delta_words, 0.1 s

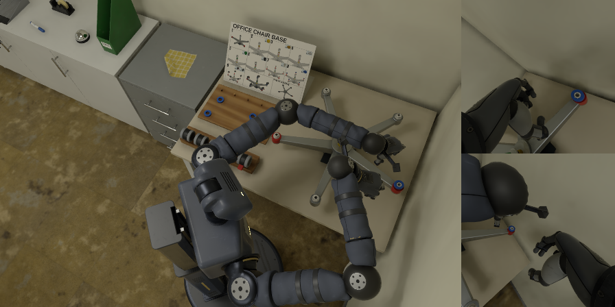R 314 1201 478, 0 100 0, 100 0 -5, 35, tips 15 22 124, 24 72 126, 7 72 126, -10 40 66, -21 39 60. L 450 1321 641, 1 100 0, -87 1 -49, 28, tips 16 -17 107, 16 -76 108, 6 -43 74, -10 -40 66, -21 -39 60. Base. Camera 2300, -9 88 46, 99 11 0

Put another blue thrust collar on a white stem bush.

R right 0 close 1t500499500m500500500r500500500l500500500 L left 44 up 9 away 48 ccw 7 tipleft 1 open 1t499501500i500499500m500500500r500500500l501500499 B500500500
